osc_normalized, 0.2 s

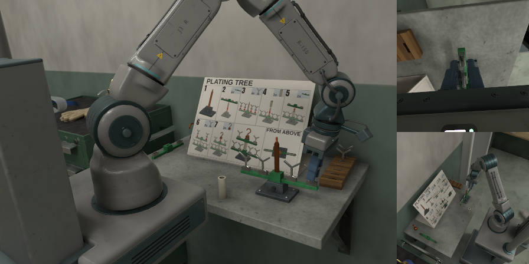R 420 -274 83, 0 21 -98, -100 1 1, 16. Base. Camera -352 -546 477, 73 60 -32, 61 -79 -8

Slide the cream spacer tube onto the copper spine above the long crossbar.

[-0.003, 0.007, 0.121, 0.000, 0.000, 0.000, 0.71, 0.000, 0.000, 0.000]
